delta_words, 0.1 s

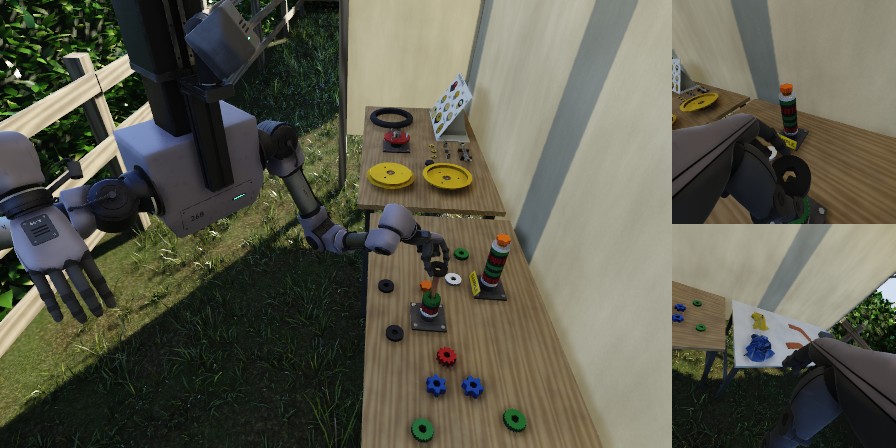R -398 474 443, 0 100 0, 70 0 -71, 96, tips 15 -12 123, 26 105 124, 5 106 125, -16 106 122, -40 102 103. L 297 818 839, 30 89 -34, -69 -5 -72, 33, tips 14 -12 124, 23 -76 126, 5 -45 62, -12 -43 55, -28 -40 51. Base. Camera 1867, 0 62 79, 100 0 0

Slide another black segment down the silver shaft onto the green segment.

R right 0 L right 1 down 11 tipaway 0 close 15t503481497i498518496r500501501l500500500 B500500500
